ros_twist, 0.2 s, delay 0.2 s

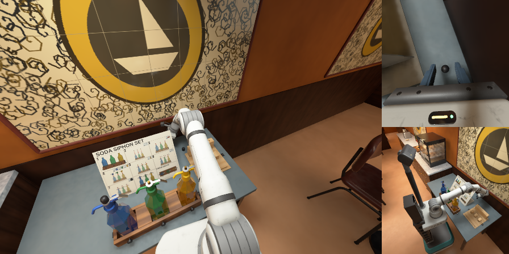R 768 101 801, 6 49 -87, 99 -10 1, 44. Base. Camera 5 126 1578, 73 -21 -65, -28 -96 0

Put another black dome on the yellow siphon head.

twist: {linear: {x: -0.005, y: -0.001, z: -0.084}, angular: {x: 0.00, y: 0.00, z: 0.00}}
gripper: {position: 0.044}
cmd_vel: {linear: {x: 0.000, y: 0.000}, angular: {z: 0.00}}
